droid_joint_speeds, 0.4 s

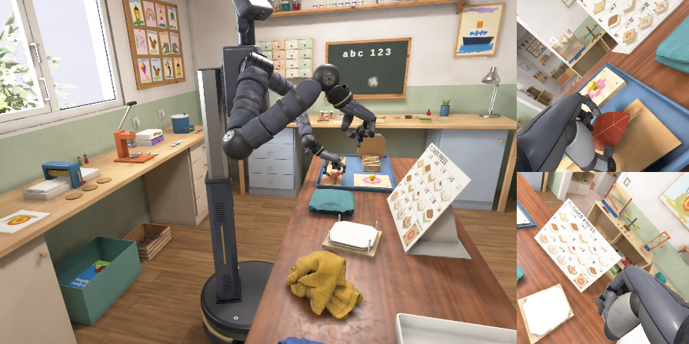R joints -26 48 57 124 69 -90 -3, 343 -503 370, 0 0 -100, 100 0 0, 0, tips 21 44 80, 17 48 125, 6 43 74, -10 40 66, -22 39 60. L joints 59 35 -123 93 -23 -42 111, 473 116 35, 21 -6 -98, -87 45 -22, 36, tips 15 -12 112, 15 -81 113, 6 -45 63, -10 -42 56, -22 -42 51. Torso joints 874. Base. Camera -10 -1413 629, 5 94 -34, 100 -7 -5

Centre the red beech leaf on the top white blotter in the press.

[0.00, 0.00, 0.00, 0.00, 0.00, 0.00, 0.00, 1.00, 0.000, 0.000, 0.000, 0.000, 0.000, 0.000, 0.000, 0.000, 0.000, 0.000, 0.000, 0.000, 0.000, 0.000, 0.000, 0.08, 0.06, 0.00, 0.14, 0.12, -0.02, -0.10, 0.78, 0.000, 0.000, 0.000, 0.000, 0.000, 0.000, 0.000, 0.000, 0.000, 0.000, 0.000, 0.000, 0.000, 0.000, 0.000, 0.000, 0.000, 0.000, 0.000]
